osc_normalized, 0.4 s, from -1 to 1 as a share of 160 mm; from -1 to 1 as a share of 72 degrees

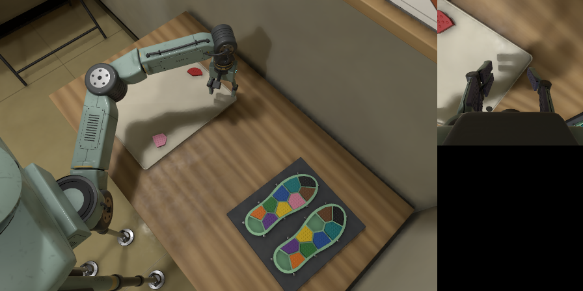R 809 100 65, 0 0 -100, 52 -85 0, 68. Base. Camera 390 -355 962, 27 30 -91, 75 -66 0

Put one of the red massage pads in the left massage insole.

[0.045, 0.667, -0.025, -0.002, 0.001, -0.162, -0.13, 0.000, 0.000, 0.000]
